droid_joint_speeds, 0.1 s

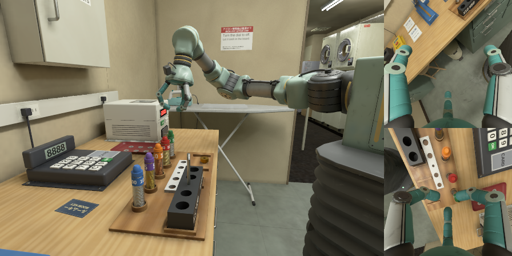R joints 73 84 -39 102 -141 143 -137, 384 -514 202, 22 7 -97, 17 -98 -3, 34, tips 0 -25 133, 22 12 133, -22 12 133. L joints 75 58 -25 140 -114 108 -96, 379 178 265, 48 -55 -68, -78 -62 -4, 142, tips 0 82 147, 71 -41 147, -71 -41 147. Torso joints 267. Base. Camera 646 121 308, -44 -86 -23, -89 46 0

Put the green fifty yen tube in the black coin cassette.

[0.26, -0.10, -0.52, -0.35, -0.61, 0.47, -0.18, 0.76, 0.000, 0.000, 0.000, 0.000, 0.000, 0.000, 0.000, 0.000, 0.000, 0.00, 0.00, 0.00, 0.00, 0.00, 0.00, 0.00, 0.00, 0.000, 0.000, 0.000, 0.000, 0.000, 0.000, 0.000, 0.000, 0.000, 0.000, 0.000, 0.000, 0.00]
